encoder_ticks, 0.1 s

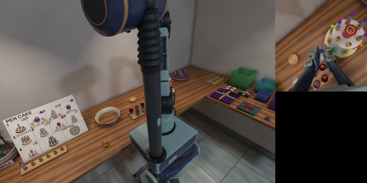R joints 43 20 4 109 11 25 -22, 489 -346 259, 41 -21 -89, -45 -89 0, 10. Torso joints 376. Base. Camera -355 355 773, 72 -44 -53, -57 -81 -11
2538,2271,2092,3286,2168,2335,1801,10,376,0,0,2048

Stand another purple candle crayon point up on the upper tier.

2545,2317,2056,3204,2157,2365,1829,0,376,0,0,2048
